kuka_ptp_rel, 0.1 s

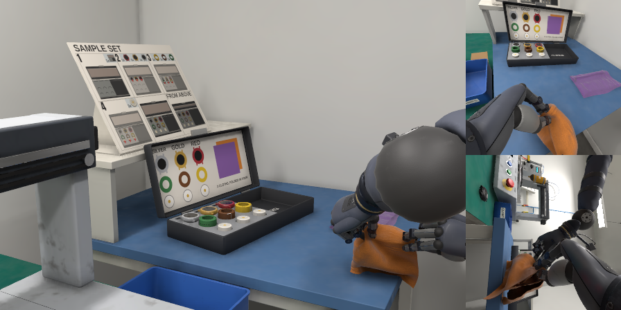R joints 8 10 -77 101 -83 -55 34, 400 106 83, 95 -14 -29, 27 82 50, 0, tips 13 39 125, 25 48 125, 7 52 126, -10 43 56, -22 42 51. L joints 53 59 -82 118 34 -38 102, 486 124 87, -2 -65 -76, -97 -16 16, 0, tips 15 -36 125, 25 -49 125, 8 -49 126, -10 -43 56, -22 -42 51. Torso joints 767. Base. Camera 27 961 432, 69 -70 -20, -71 -70 0

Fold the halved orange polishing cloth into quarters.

R: PTP_REL {A1 -0.01, A2 -0.83, A3 -0.38, A4 -1.15, A5 -0.59, A6 -0.21, A7 -0.97}
L: PTP_REL {A1 -0.52, A2 0.99, A3 -0.06, A4 -0.25, A5 0.45, A6 1.98, A7 -0.32}
